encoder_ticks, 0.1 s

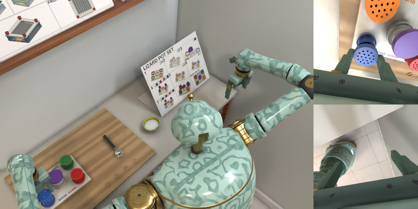R joints 40 130 -26 124 152 -94 39, 305 -458 185, -1 1 -100, 0 -100 -1, 110. L joints 96 84 -76 95 146 -137 75, 399 515 95, -17 -4 -98, 19 -98 0, 53. Torso joints 258. Base. Camera -231 405 1199, 52 -37 -77, -58 -81 0
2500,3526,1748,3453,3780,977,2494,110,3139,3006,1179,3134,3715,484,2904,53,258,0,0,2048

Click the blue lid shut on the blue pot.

2500,3525,1749,3453,3780,977,2494,110,3126,3007,1179,3135,3695,508,2886,43,258,0,0,2048
